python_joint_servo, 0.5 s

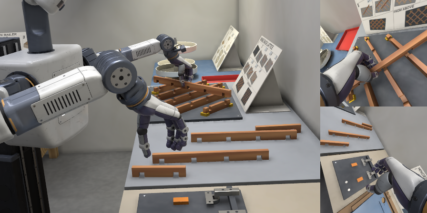R joints 100 69 -81 108 -71 70 164, 501 -261 224, 0 0 -100, 57 82 0, 50, tips 15 14 125, 21 79 126, 4 79 125, -12 80 122, -27 82 109. L joints 118 115 -102 77 69 -71 21, 264 804 87, 1 -14 -99, -54 -84 12, 10, tips 16 -36 125, 22 -62 125, 4 -61 124, -13 -69 122, -27 -71 109. Torso joints 651. Base. Camera 806 -1104 598, -32 90 -30, 95 31 -6
right.servo_j([1.745, 1.213, -1.422, 1.877, -1.237, 1.224, 2.860])
right.gripper.move(0.050)
right.move_thumb(0.015, 0.014, 0.125)
right.move_index(0.021, 0.079, 0.126)
right.move_middle(0.004, 0.079, 0.125)
right.move_ring(-0.012, 0.080, 0.122)
right.move_little(-0.027, 0.082, 0.109)
left.servo_j([2.064, 2.014, -1.780, 1.343, 1.207, -1.232, 0.370])
left.gripper.move(0.010)
left.move_thumb(0.016, -0.036, 0.125)
left.move_index(0.022, -0.062, 0.125)
left.move_middle(0.004, -0.061, 0.124)
left.move_ring(-0.013, -0.069, 0.122)
left.move_little(-0.027, -0.071, 0.109)
torso.move(0.651)
base.move(0.000, 0.000, 0.000)

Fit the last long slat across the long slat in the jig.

right.servo_j([1.745, 1.214, -1.422, 1.877, -1.236, 1.224, 2.859])
right.move_middle(0.004, 0.080, 0.125)
right.move_ring(-0.013, 0.081, 0.122)
left.servo_j([2.064, 2.038, -1.806, 1.370, 1.192, -1.189, 0.395])
left.gripper.move(0.000)
left.move_thumb(0.018, -0.060, 0.116)
left.move_index(0.021, -0.051, 0.121)
left.move_middle(0.004, -0.051, 0.119)
left.move_little(-0.027, -0.070, 0.109)
